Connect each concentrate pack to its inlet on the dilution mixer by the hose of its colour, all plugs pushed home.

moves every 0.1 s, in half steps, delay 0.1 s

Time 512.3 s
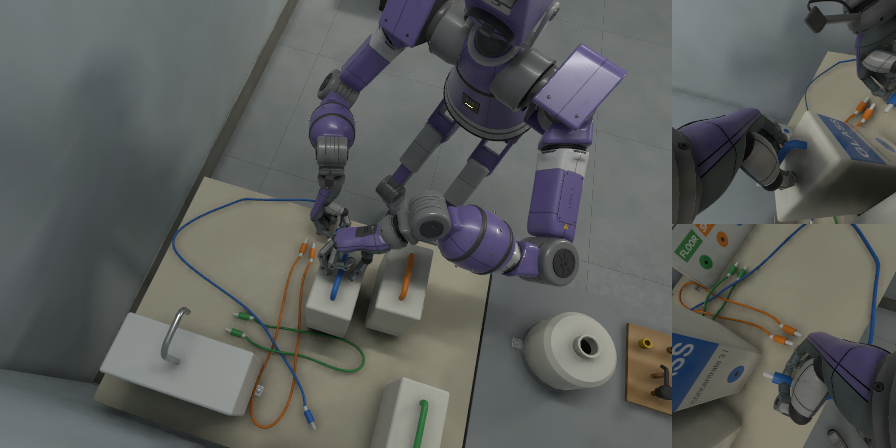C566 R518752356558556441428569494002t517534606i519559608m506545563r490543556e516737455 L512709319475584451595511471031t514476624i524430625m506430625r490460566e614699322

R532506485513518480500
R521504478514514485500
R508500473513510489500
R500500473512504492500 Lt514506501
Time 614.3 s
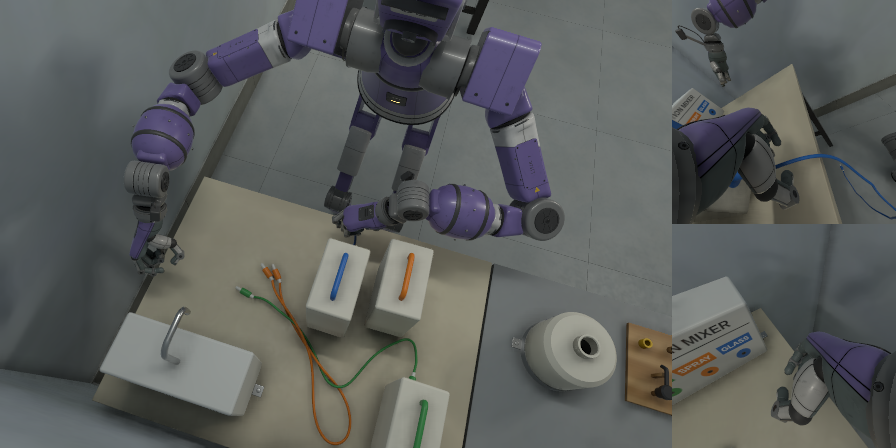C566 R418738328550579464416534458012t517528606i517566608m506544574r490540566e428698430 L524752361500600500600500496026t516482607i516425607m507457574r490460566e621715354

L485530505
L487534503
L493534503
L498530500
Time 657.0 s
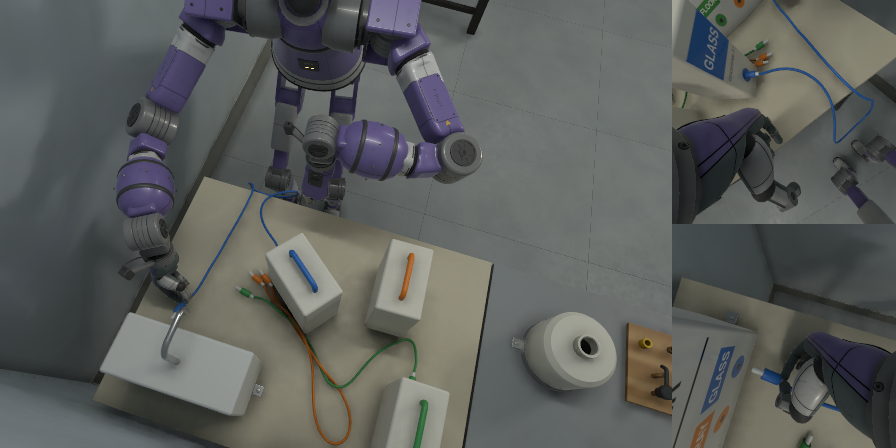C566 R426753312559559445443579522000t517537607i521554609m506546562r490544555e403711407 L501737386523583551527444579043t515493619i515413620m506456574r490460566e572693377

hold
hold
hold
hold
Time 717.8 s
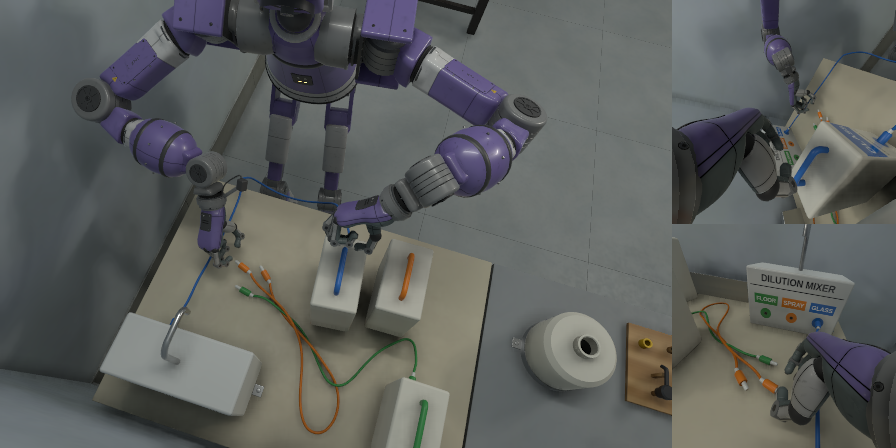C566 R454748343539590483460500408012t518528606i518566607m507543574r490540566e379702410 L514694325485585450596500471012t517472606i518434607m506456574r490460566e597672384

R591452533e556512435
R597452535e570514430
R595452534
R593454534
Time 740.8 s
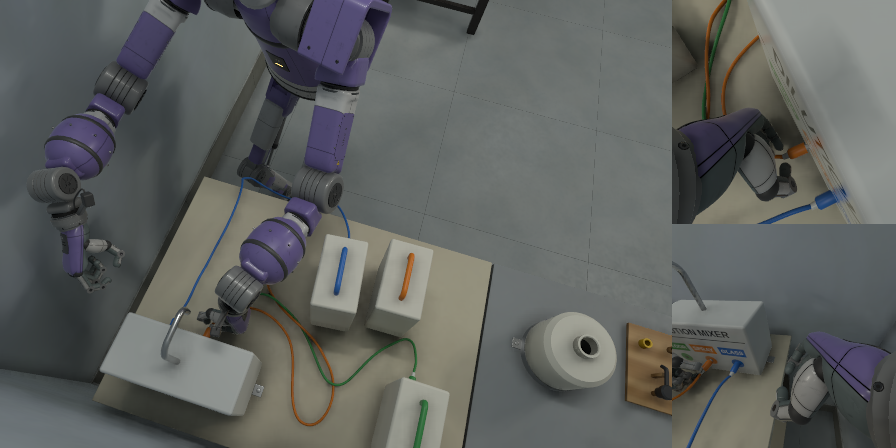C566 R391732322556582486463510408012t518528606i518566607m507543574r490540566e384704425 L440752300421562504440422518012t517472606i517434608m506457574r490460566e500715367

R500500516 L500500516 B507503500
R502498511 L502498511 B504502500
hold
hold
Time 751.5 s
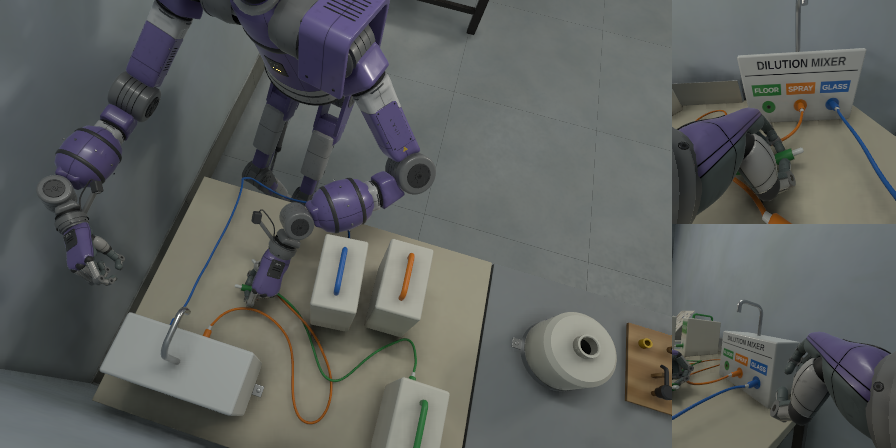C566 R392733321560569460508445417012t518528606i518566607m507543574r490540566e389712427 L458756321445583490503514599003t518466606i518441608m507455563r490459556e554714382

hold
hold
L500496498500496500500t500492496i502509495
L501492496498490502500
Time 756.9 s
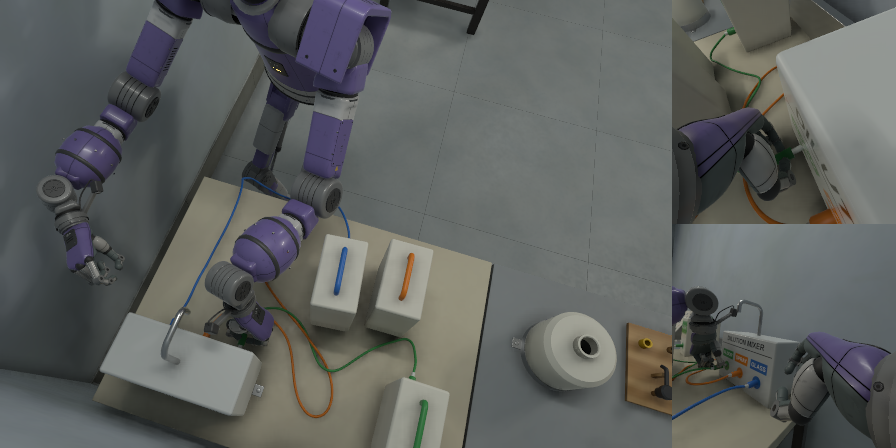C566 R392733321560569460508445417012t518528606i518566607m507543574r490540566e389712427 L459753292454588486413458525003t520466606i519442607m507454563r490457556e500717367

L504502511
L501500504502502498500
hold
hold
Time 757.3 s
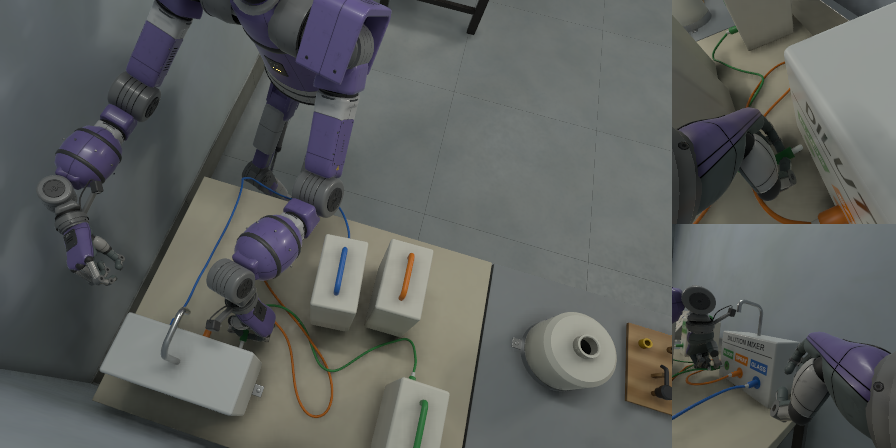C566 R392733321560569460508445417012t518528606i518566607m507543574r490540566e389712427 L459753294455588488412459525003t520466606i519442607m507454563r490457556e500717367

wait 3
L500500500498504498500
L502500500497506493500
L502500502494510488500
L500498502492512488500
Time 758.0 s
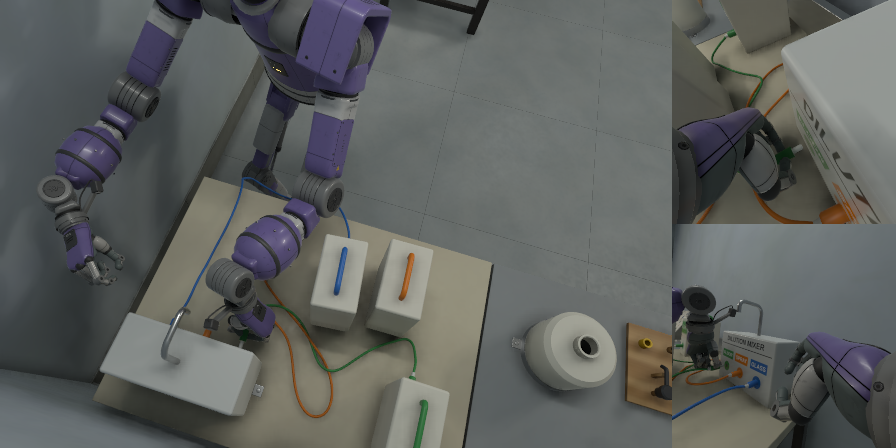C566 R392733321560569460508445417012t518528606i518566607m507543574r490540566e389712427 L460753294457590488412462528003t520466606i519442607m507454563r490457556e500717367

L500500502494512488500
L500500500496508491500
hold
hold
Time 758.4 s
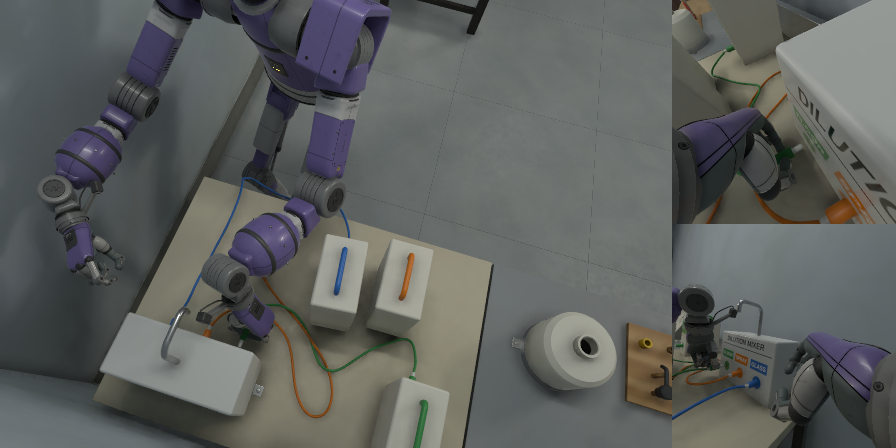C566 R392733321560569460508445417012t518528606i518566607m507543574r490540566e389712427 L460753294463592488412470536002t520466605i519442607m507454563r490457556e501717367

hold
L499500496500502500500
L498498491
L495498485500502498500
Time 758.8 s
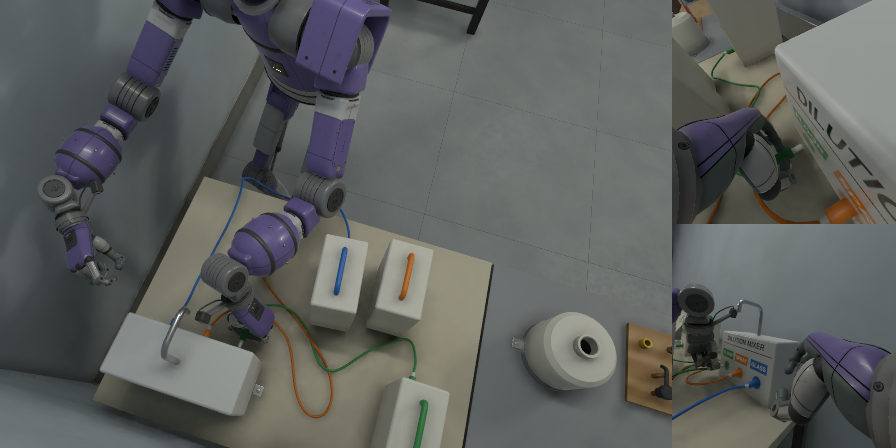C566 R392733321560569460508445417012t518528606i518566607m507543574r490540566e389712427 L460753294463592488412470537002t520466605i519442607m507454563r490457556e501717367

L495500485
L495500487500502500500
L498500491
L497498493t501482490i504519486
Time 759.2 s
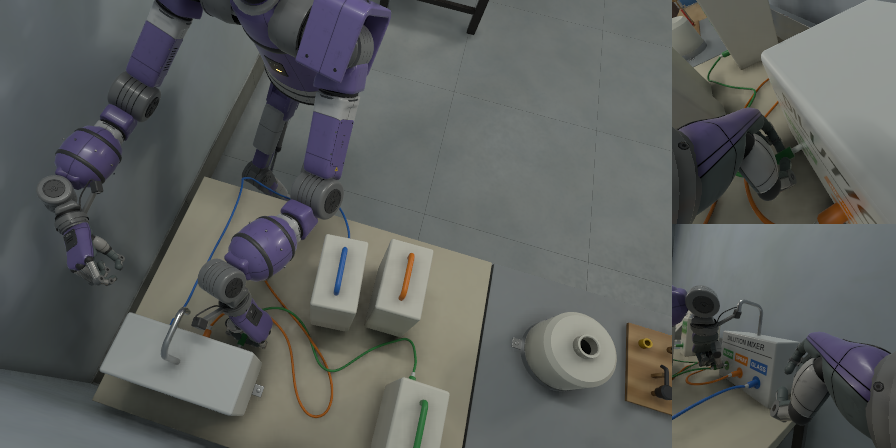C566 R392733321560569460508445417012t518528606i518566607m507543574r490540566e389712427 L459753291464592489412470538002t520466606i519442607m507454563r490457556e499715365

hold
hold
L500498500507498497500t502476484i506524480
L500500500511496496500t502474483i506525479
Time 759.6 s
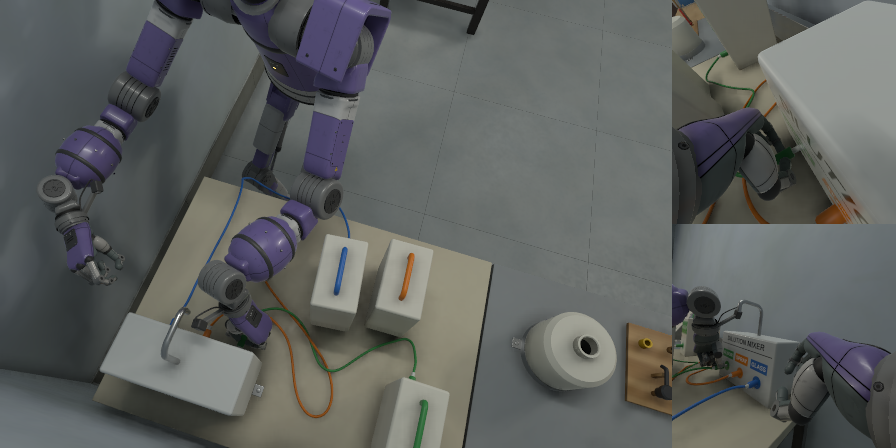C566 R392733321560569460508445417012t518528606i518566607m507543574r490540566e389712427 L459753291464592489412470538002t520466606i518442607m507454563r490457556e499715365

L500500500t502473482i507527478
Lt502476485i506524481m500500499
Lt501480489i505522485m500500498r500499498
L500502500502500498500t500484492i504519488
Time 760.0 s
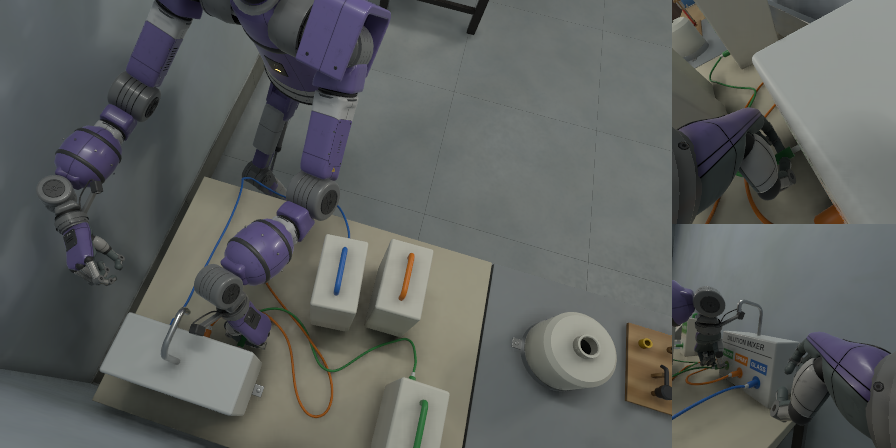C566 R392733321560569460508445417012t518528606i518566607m507543574r490540566e389712427 L459753291465593492411470535002t520465606i518442608m507454562r490457556e497713364

L499500496t500488494i504515490
L497500493t500486493i504517489r500500501
L496500489502500500500t501484492i504518488m500500501
L495498487502500498500t502481490i505520485
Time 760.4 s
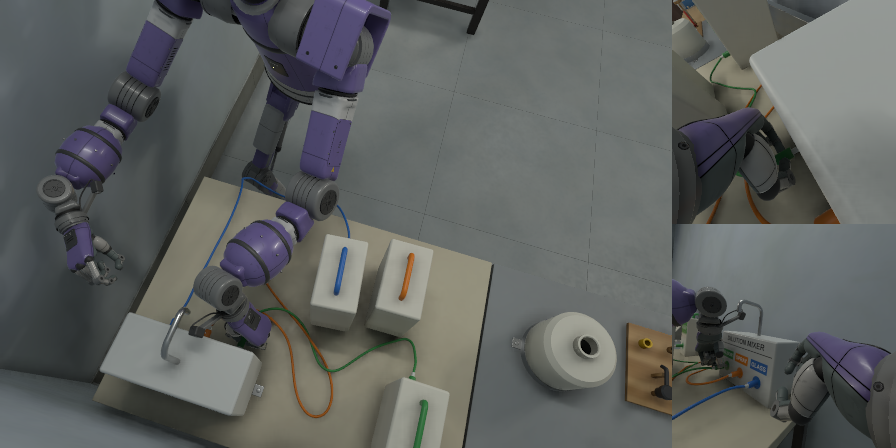C566 R392733321560569460508445417012t518528606i518566607m507543574r490540566e389712427 L459753291466594494411470534002t518466606i518442608m507454561r490456554e496712363

L493498486502500498500t503479488i506523483
L493498486502500500500t504476485i506525480
L493498486504500501500t505474482i507526477r500501500
L494500488t504473481i507527476
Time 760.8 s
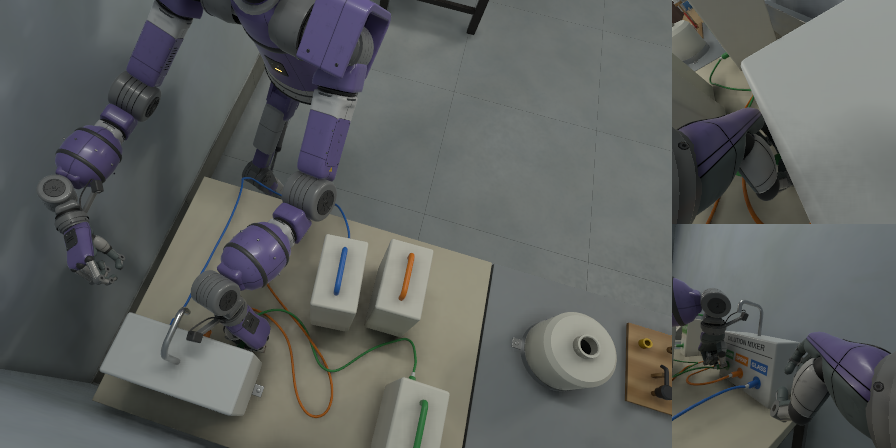C566 R392733321560569460508445417012t518528606i518566607m507543574r490540566e389712427 L458753289466594496411470533002t517465606i518442608m507454562r490456555e494709361

L494498488500500500500t505473482
hold
hold
hold
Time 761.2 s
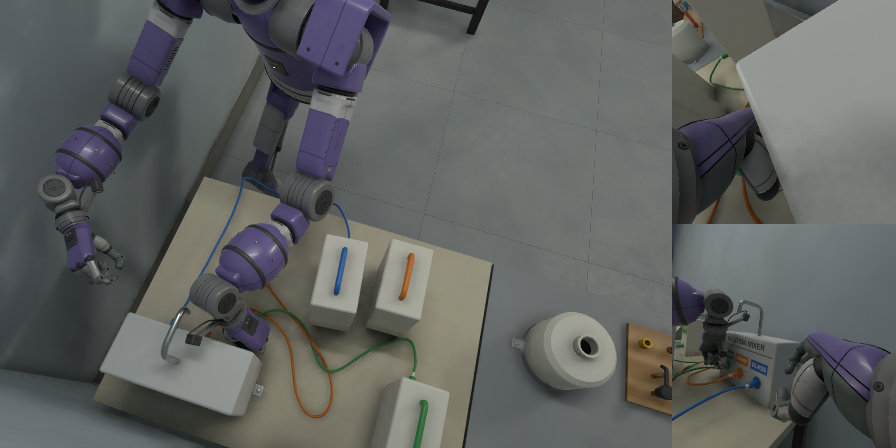C566 R392733322560569460508445417012t518528606i518566607m507543574r490540566e389712427 L458753289467594496410470533002t517465606i518441608m507454562r490457555e494709361

hold
L499500496t504479488i506523483
L500500500t501492497i502509496
L500500500t500501500i500499500
Lt500501500
Lt500502500i500498500
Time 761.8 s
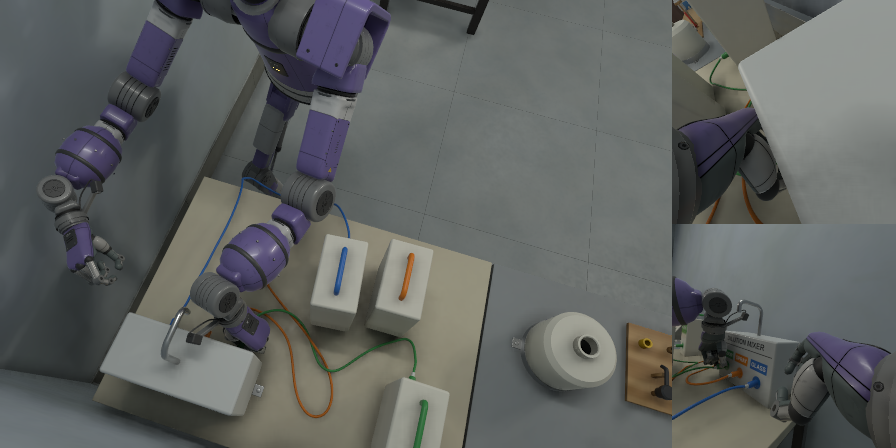C566 R392733321560569460508445417012t518528606i518566607m507543574r490540566e389712427 L458753289466594496411470533004t517466606i518440609m507454562r490457555e495710361

Lt500502500i500498499
L501500504498498500500t500506501i499494499m500501502r500501502
L504500511496496501500t500507501i499494499m500502506r500501505
L506500518491492502500t500504500i499496500m500502508r500502508
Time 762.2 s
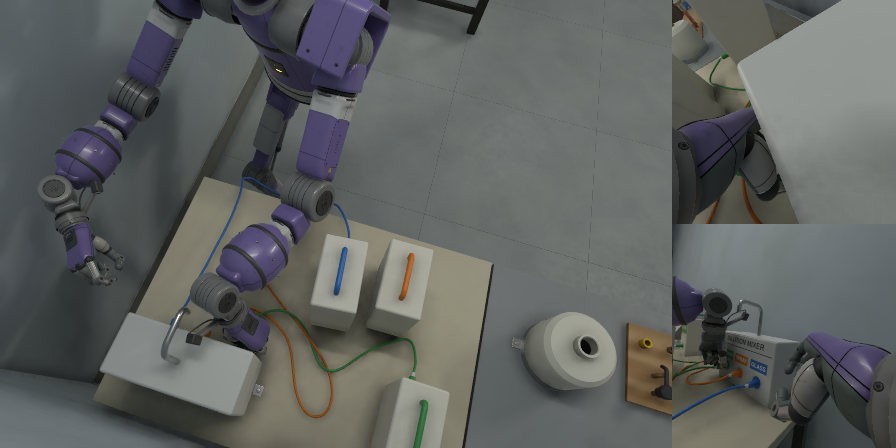C566 R392733321560569460508445417012t518528606i518566607m507543574r490540566e389712427 L458753289467594495410470533010t517470607i518436608m507455563r490458556e495711362

L508498520489490502500i500499500m500502508r500502507
L506498520491490502500m500500506r500501505
L503498513493494503500t500499500i500501500r500501503
L503500507m500499502r500500502e512506503
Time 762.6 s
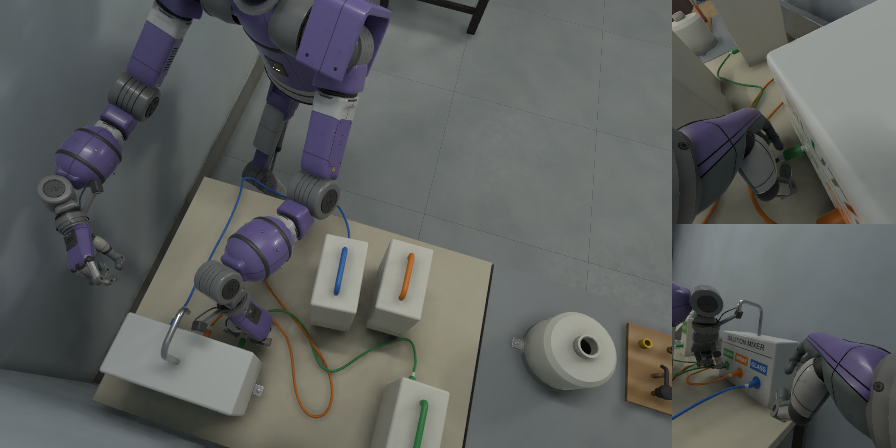C566 R392733321560569460508445417012t518528606i518566607m507543574r490540566e389712427 L460753293466593487409470529013t517473606i517433608m507457572r490460564e498716366

L502500502
hold
Lm500500501
Lt500498500i500503500
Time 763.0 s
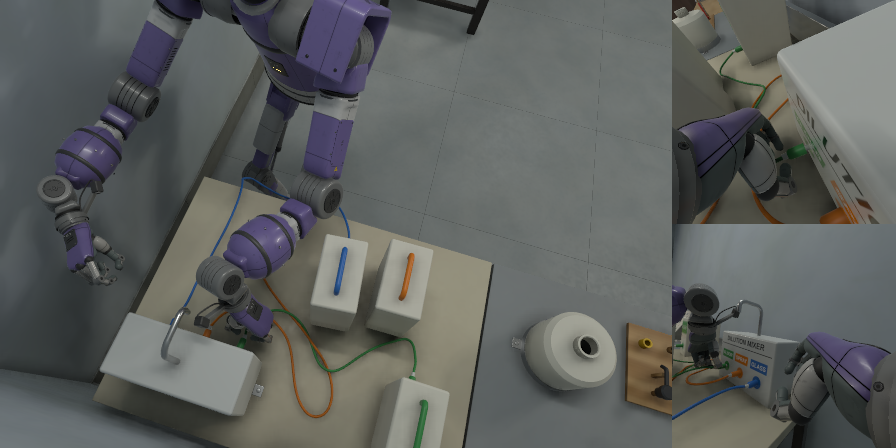C566 R392733321560569460508445417012t518528606i518566607m507543574r490540566e389712427 L460753293465593486409470529012t517472607i517434608m507456574r490460566e499716366

L501502496t500495500i500505500
L503504495
Li500505500
Lt500498500i500505500
L500500500i500505500
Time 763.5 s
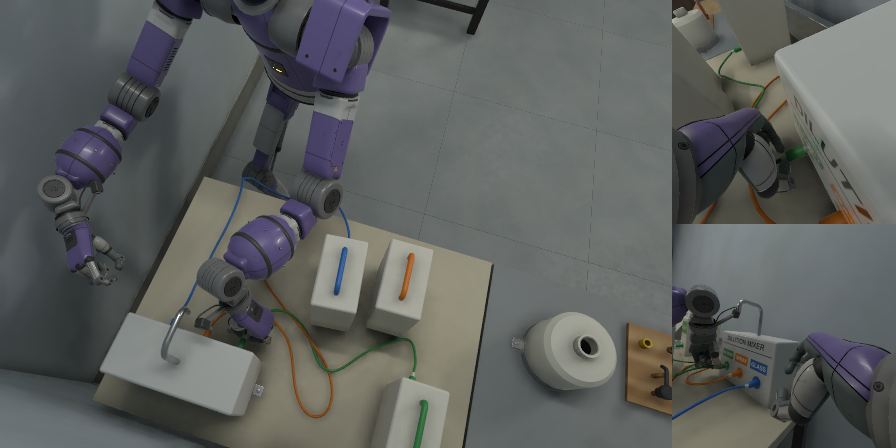C566 R392733321560569460508445417012t518528606i518566607m507543574r490540566e389712427 L460753293465593486409470529004t517467607i518440608m507456574r490460566e499716366

Lt500498500i500505500
Lt501497500i501505500
Lt501496500i501505500
Lt501497498i501504498
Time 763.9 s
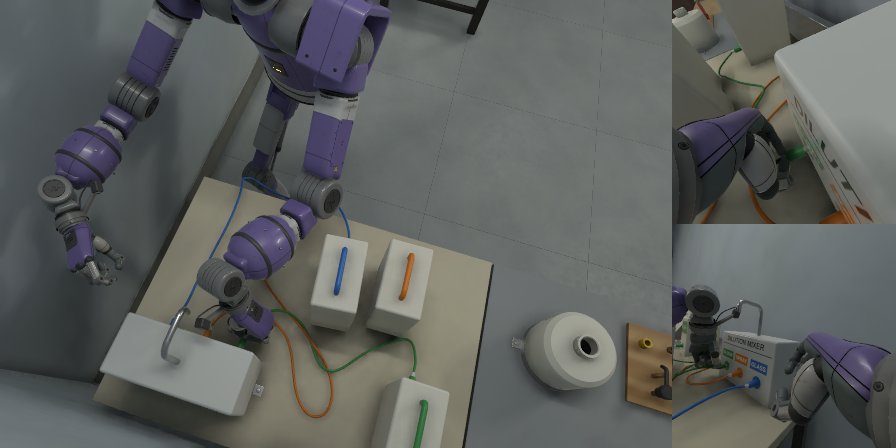C566 R392733321560569460508445417012t518528606i518566607m507543574r490540566e389712427 L460753293465593486409470529000t517466607i519445609m507456574r490460566e499716366

Lt502488492i503512491m500500497r500500498
L498498500500498500500t503480486i504518485r500500497
L494496499t504474482i506523481m500500497
Lm500500497r500500497
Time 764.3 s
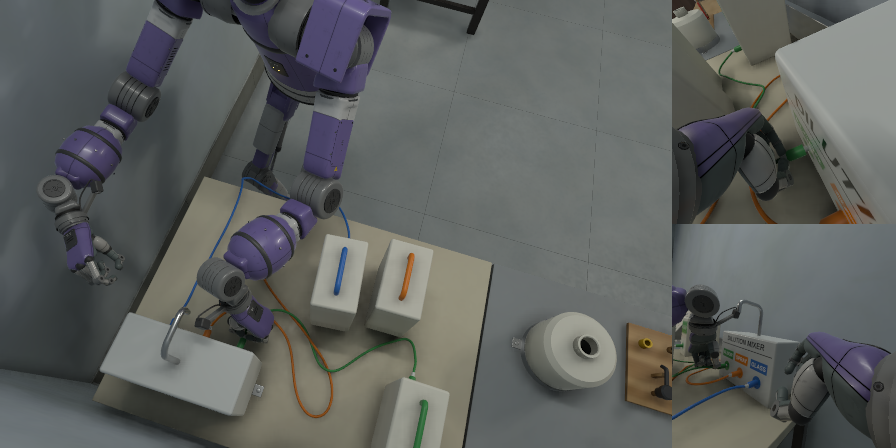C566 R392733321560569460508445417012t518528606i518566607m507543574r490540566e389712427 L460753293465593486409470528000t517464605i519447607m507456572r490460564e499716366

L495496495502500500500m500500497r500500497
Lt504475482i506524481m500500497
L495498493502498500500m500500497r500500497
L494498488502498498500t504475481i506525480m500500497
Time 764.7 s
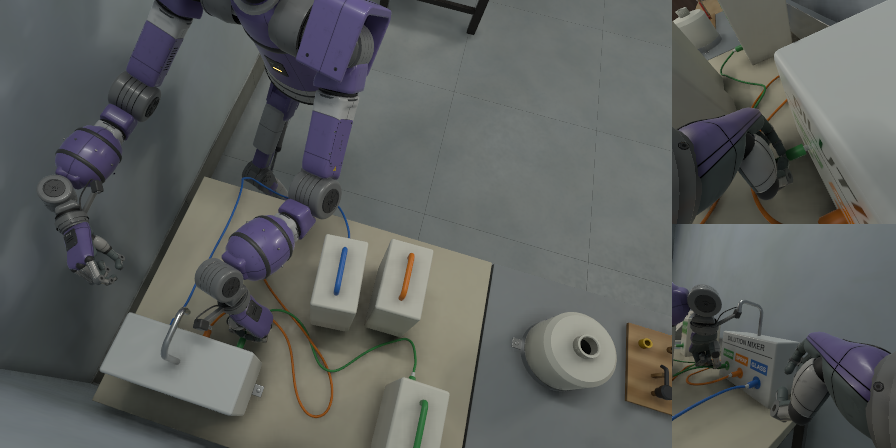C566 R392733321560569460508445417012t518528606i518566607m507543574r490540566e389712427 L460753293466593487409470527000t517463606i519446608m507456568r490460560e498715365

L493496484502500498500
L492496480m500500497r500499498
L492496480
L492494480500500502500
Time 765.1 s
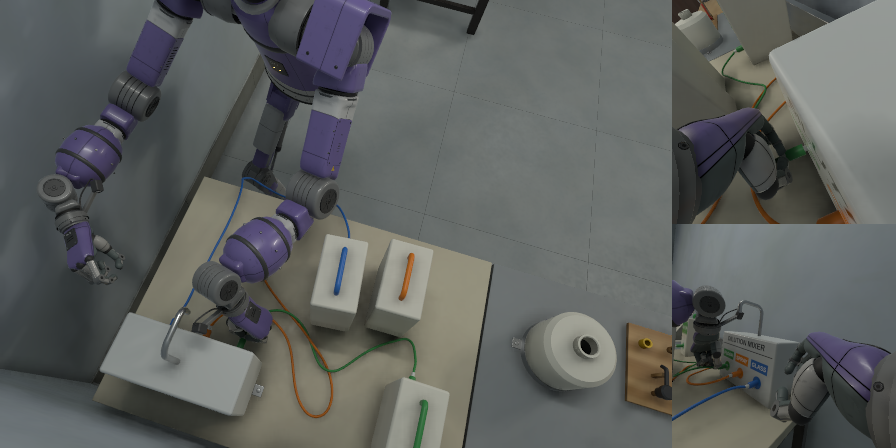C566 R393733322560569459508445417012t518528606i518566607m507543574r490540566e389712427 L460753293467594489408471526000t517462606i519446608m507456565r490459558e497713364

Lt505475480i506526479m500499498r500499499
hold
hold
L489496477t505474480r500499499
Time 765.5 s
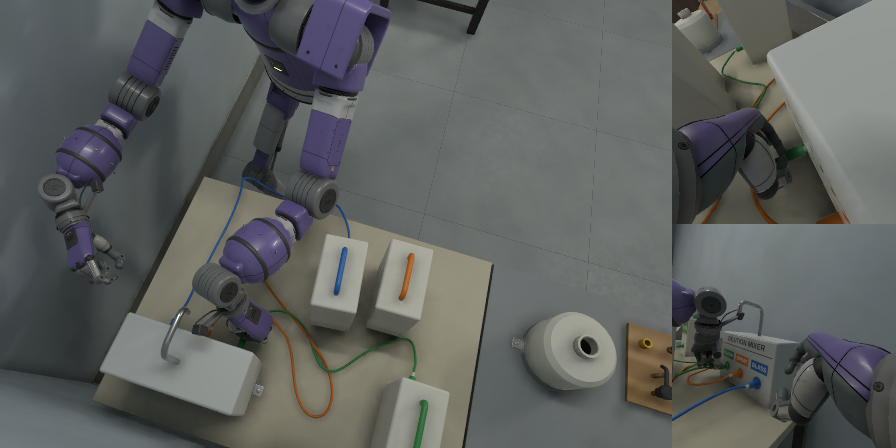C566 R393733322560569459508445417012t518528606i518566607m507543574r490540566e389712427 L460753293467594490408470525000t516462606i519446608m507455563r490458557e496713364

L489496475
L489496475
hold
hold
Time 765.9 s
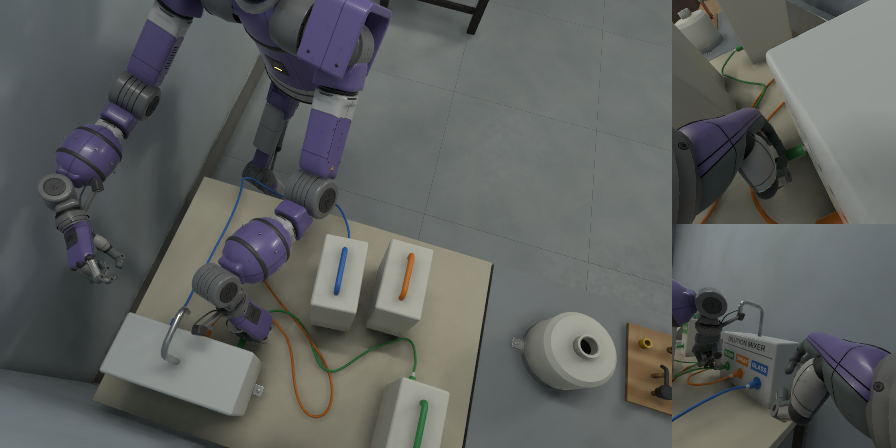C566 R393732322560569459508445417012t518528606i518566607m507543574r490540566e389712427 L460753293467594490408470525000t516462606i519445608m507455562r490457556e496713364

L490496473
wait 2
L495498487t505475481
L498500498500500500500t504482487i504519486m500500503r500501502
L498500500t502496496i501502495m499501506r500501505
Lt501509500i499490499m499501510r500504507
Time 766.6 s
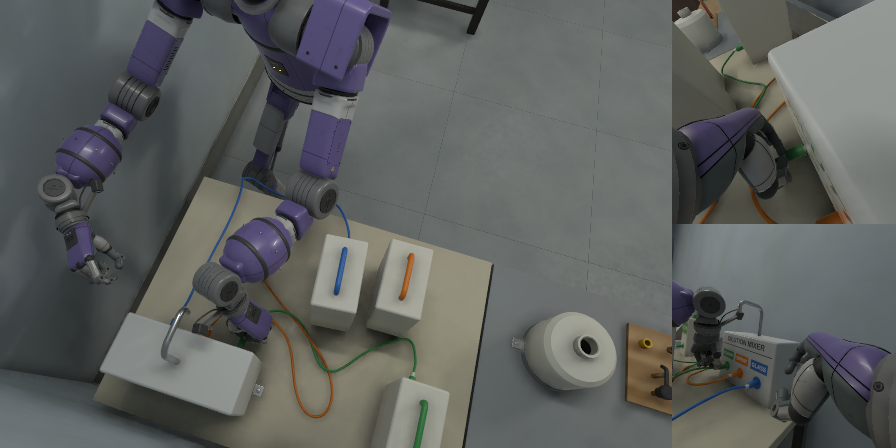C566 R392733321560569460507445417012t518528606i518566607m507543574r490540566e389712427 L460753293467594489408470525000t517462607i519446608m507455564r490458557e496714364

L498500498t501511502i498487500m499501509r500502507
Lt501513503i498487501r500501506
L500500500498500502500t500506500i499495500
L499498504495502503500t500501499
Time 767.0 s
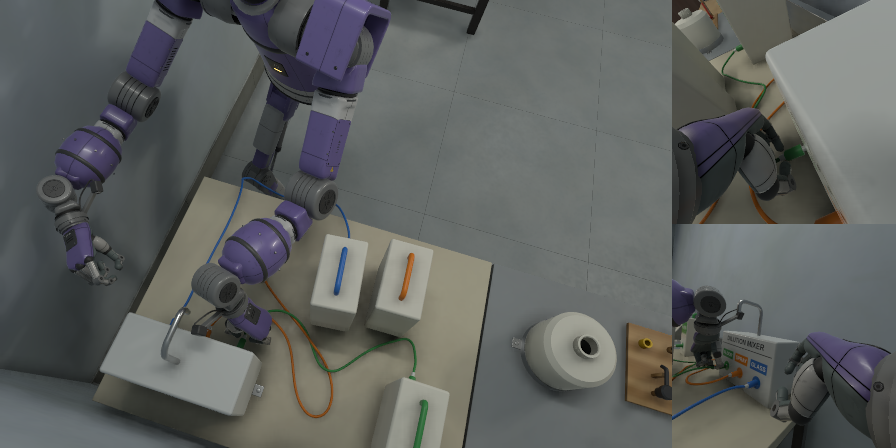C566 R392733321560569460507445417012t518528606i518566607m507543574r490540566e389712427 L460753292467594489408470525014t517473608i517432608m506457574r490460565e496714364

L501498506493502503500i500502500
L501496504494502501500
L500498502
Lt500499500
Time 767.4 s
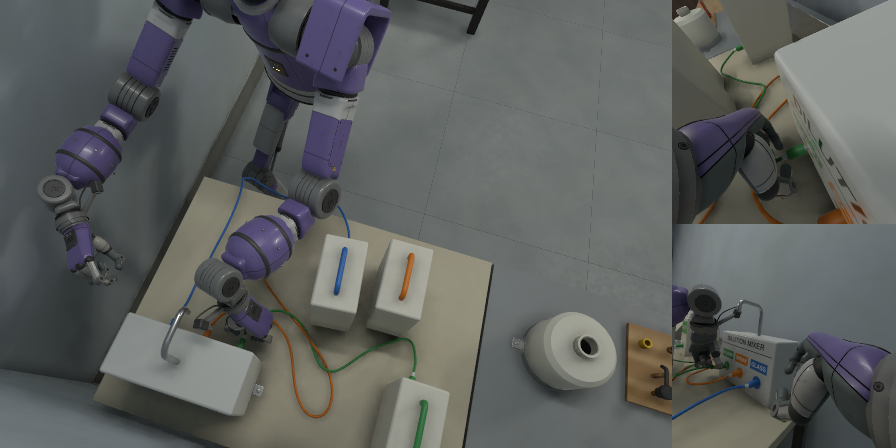C566 R392733321560569460508445417012t518528606i518566607m507543574r490540566e389712427 L460753293466593486409470527013t517473607i517433608m506457574r490460566e498715366

hold
hold
L502502498t500498500i500503500
L503502497t500496500i501505500
L503502497
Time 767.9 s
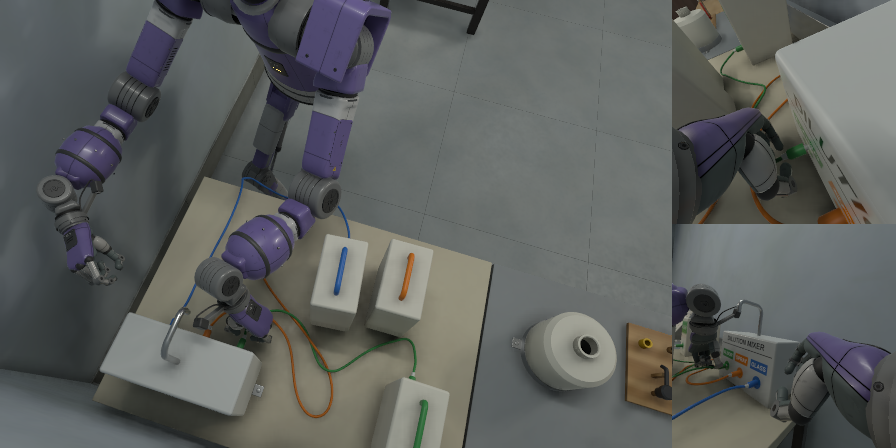C566 R392733321560569460508445417012t518528606i518566607m507543574r490540566e389712427 L460753293466593486408470527010t518471607i518435608m506457574r490460566e498715366

Lt500497500i501505500
Lt500498500i500505500
Lt500498500i500505500
Lt500498500i500505500
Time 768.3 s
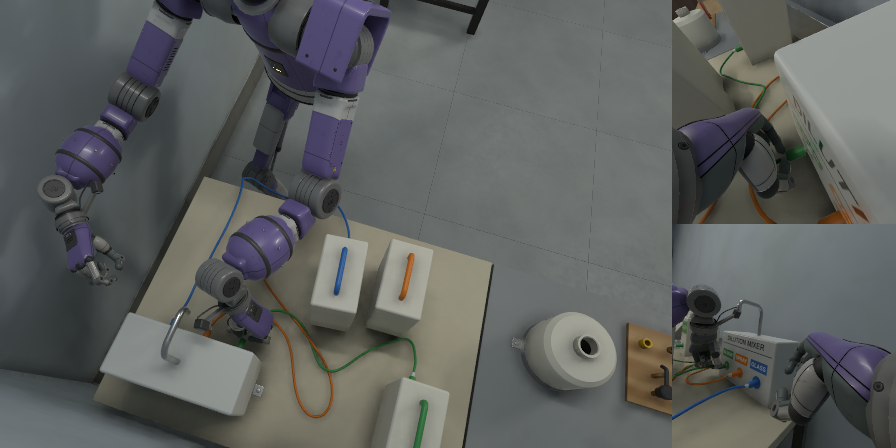C566 R392733321560569460508445417012t518528606i518566607m507543574r490540566e389712427 L460753293466593486408470527003t518467607i518441608m506457574r490460566e498715366

Lt500497500i501505500
Lt500497500i501505500
Lt500499499i501505499
L498500500t501493495i501508495m500500499r500500499
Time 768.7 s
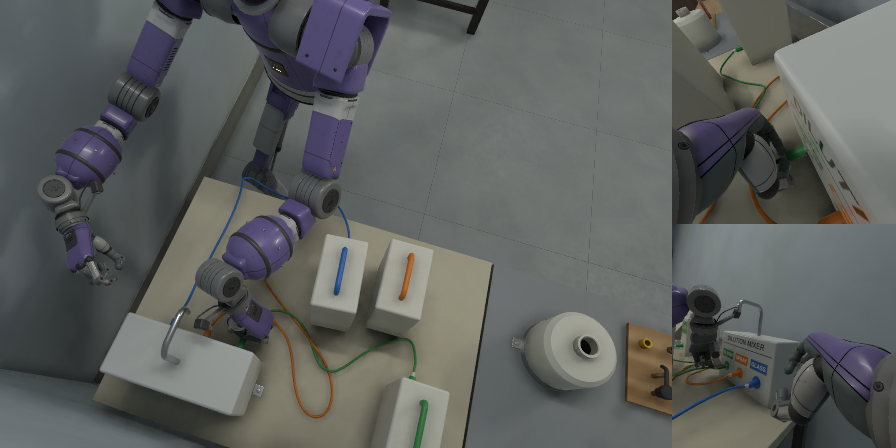C566 R392733321560569460508445417012t518528606i518566607m507543574r490540566e389712427 L460753293466593486408470527000t517465607i519445609m506457574r490460566e498715366

L496498499498502502500t502484490i503515489m500500497r500500497
L496496499500502502500t504475483i505522481
L497496495i505522483m500500497r500500497
L497496495502500498500t504476484i506523482m500500497r500500497
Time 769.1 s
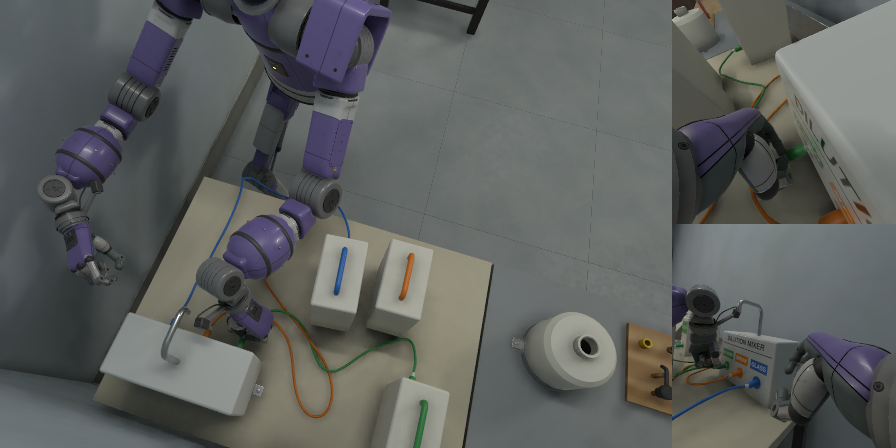C566 R392733321560569460508445417012t518528606i518566607m507543574r490540566e389712427 L460753293465593486409470528000t517463606i519446608m506457571r490460563e498715366

Lt504476483i506524481m500500497
L494498488502500498500t504475481i506525479m500500497r500500497
L493498484t504474481m500500497r500500497
L491496477502500500500
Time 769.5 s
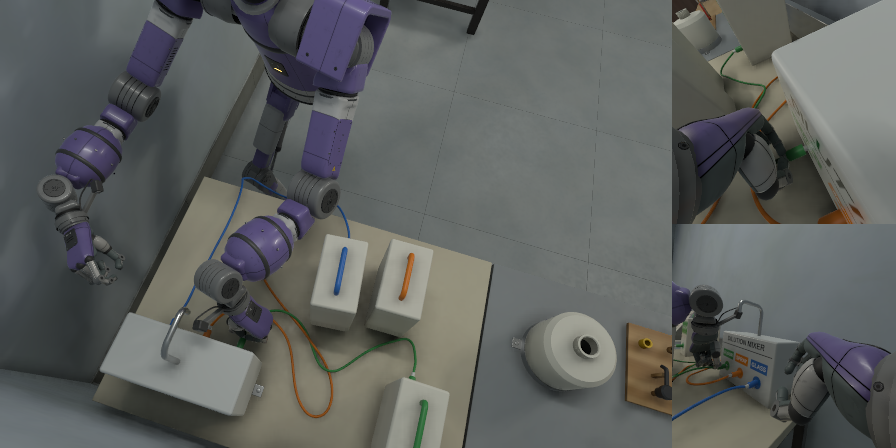C566 R393733322560569459508445417012t518528606i518566607m507543574r490540566e389712427 L460753293467593488408471527000t517463606i519446609m506457567r490460560e497714365

L492496473m500500497r500499497
L491496475
Lt505474480i507526478m500499498
Lm500499498r500499499
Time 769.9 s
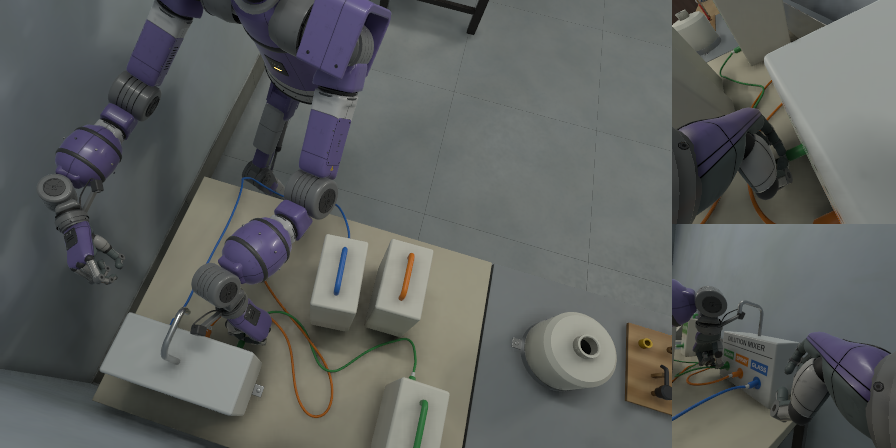C566 R393733322560569459508445417012t518528606i518566607m507543574r490540566e389712427 L459753292467594489408470527000t517462607i519446609m506456564r490459557e496713364

hold
R499502496500498502500 Lm500499499r500499499
R505496495501498504500 L498500491t504481487i505519485m500500502r500500502
R513490495500498510500 L500500500t502496497i501502495m500501507r500501505
R524480495498498518500 L502496502t501508500i499490498m500500507r500501507
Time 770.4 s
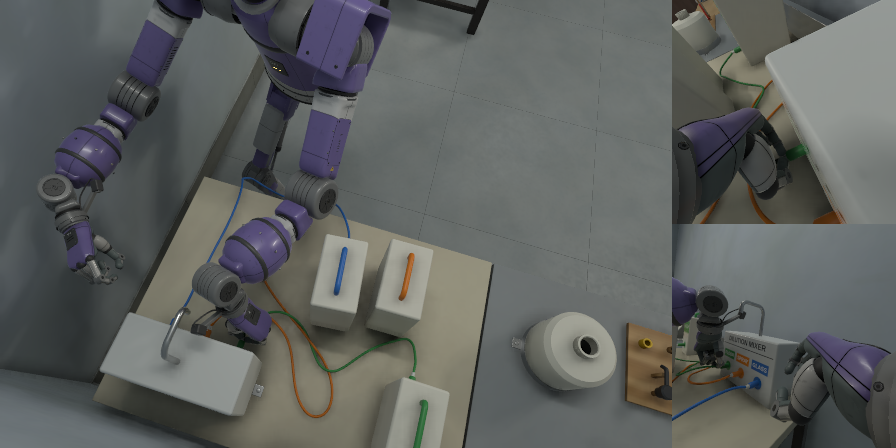C566 R394732321558571460510445417012t518528606i518566607m507543574r490540566e388712427 L459753292466593488408470527000t517463607i519445609m506456565r490458558e497714364

R534468495497498524500 L503492503502500500500t501511501i499488499m500500505r500500507
R544454496495498530500 L507482506t500512502i498487500m500500502r500501505
R550450495496498536500 L508474508t500506500i499495501m500500502r500501503
R555446494495496538500 L509466514498500500500t500501499m500500504
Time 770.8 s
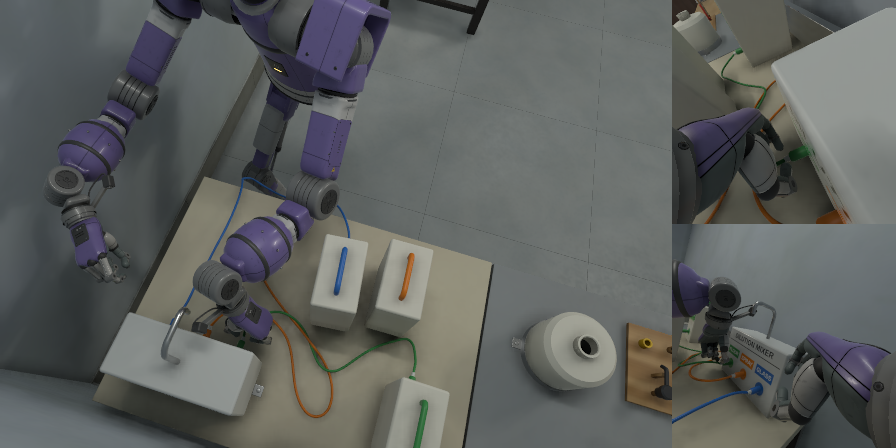C566 R401724320542581459523447419012t518528606i518566607m507543574r490540566e387713429 L460749293466593489409470527015t517474607i517432607m506456570r490460565e498714364

R557446493495496538500 L510462521493502503500t500498499m500500504r500500501
R557448495495496538500 L506468526487504505500i500501500
R555448494495496538500 L502478529480506508500e535528527
R555450494495496538500 L495488530473508510500e541536536
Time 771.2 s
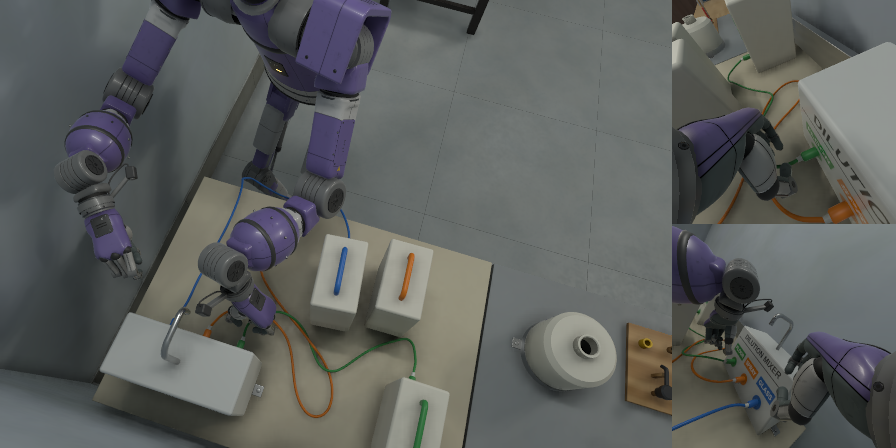C566 R412713319519588457540453421012t518528606i518566607m507543574r490540566e386709426 L462742298463591481410470532012t517472606i517433608m506456574r490460566e503718368

R555450494495496538500 L493496529469508511500e543540545
R557450495495496538500e501464461 L493502529469512511500e545538547
R557446495495496538500e493448459 L493502531471518510500
R557450495495496538500e500446457 L497504530476524505500
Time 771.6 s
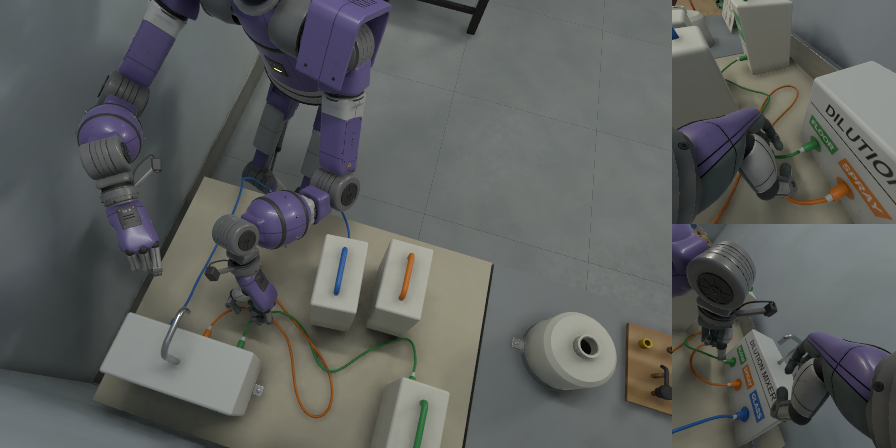C566 R423703317496589454553463424012t518528606i518566607m507543574r490540566e386702418 L460742303453582466416471546012t517472606i517433608m506456574r490460566e513726377

R555452494495496538500 L501502531482528500500
R557450495495494540500 L505502532487534495500
R555452494495496538500 L509502531491538494500
R548458495496496534500 L510502529492538492500
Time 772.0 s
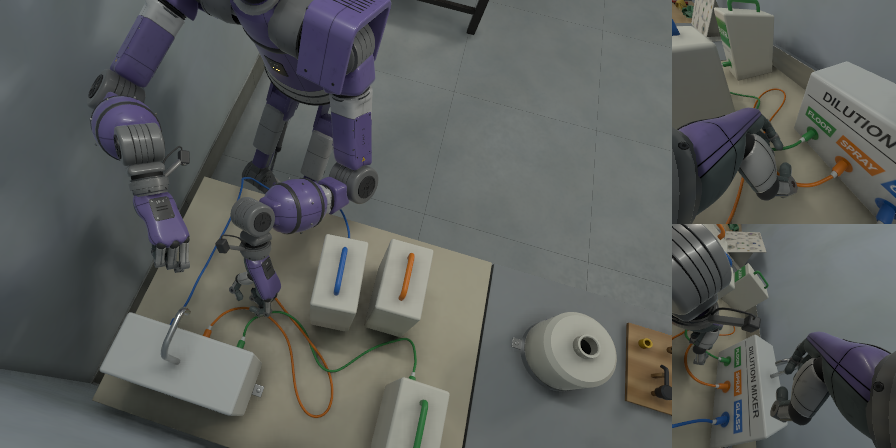C566 R434692316473583451564477427012t518528606i518566607m507543574r490540566e390692408 L460742310447579469429479567012t517472606i517433608m506456574r490460566e525728383

R540466495498498528500 L510502529492538492500
R530474497497498520500 L507502530492538492500e568484509
R521482499497498514500 L509502531490540491500
L509502531490538491500
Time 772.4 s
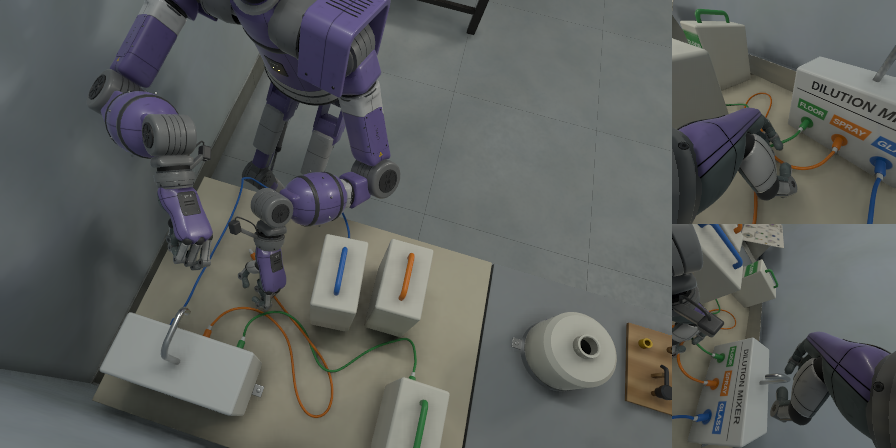C566 R440686315461576448568486428012t518528606i518566607m507543574r490540566e394685403 L462742317445581478450489586012t517472606i517433608m506456574r490460566e538725385

R502498500 L507502530492538492500
L507502530492540492500
L509502531492540492500
L509502531491538494500
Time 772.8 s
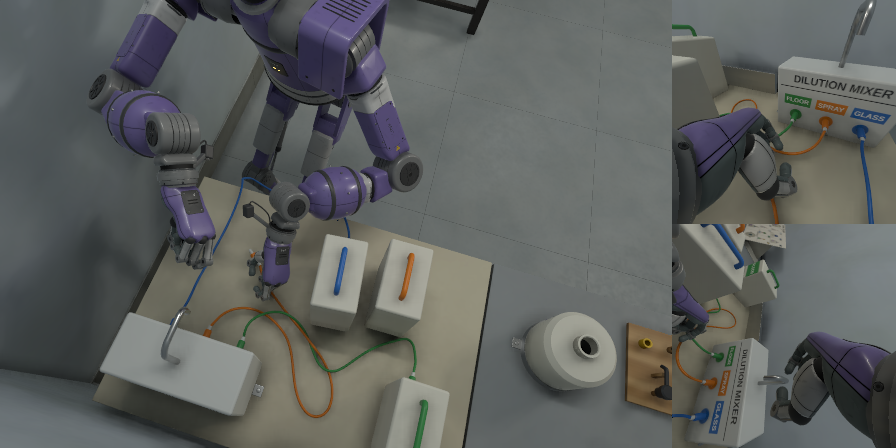C566 R440686315461576448568486428012t518528606i518566607m507543574r490540566e394685403 L464743324445583488475497597012t517472606i517433608m506456574r490460566e550719387

L507502530491538494500e557456495
L507500530492538492500
L508500528492538492500
L507502530490538491500
